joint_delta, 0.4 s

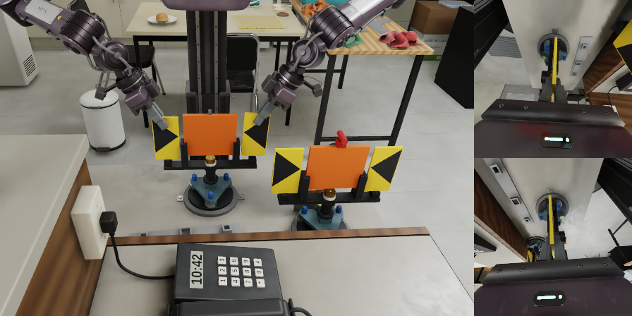R joints 18 57 -42 121 -68 -15 38, 335 -118 262, 0 50 -87, -100 0 0, 5. L joints 35 67 -62 123 -56 -6 40, 335 130 272, 0 -52 -85, 100 -1 1, 5. Torso joints 931. Base. Camera 1193 -2 764, -81 7 -58, 7 100 3

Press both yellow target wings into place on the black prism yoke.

R501495497493501498496495 L503480493488489481503495 B500500500
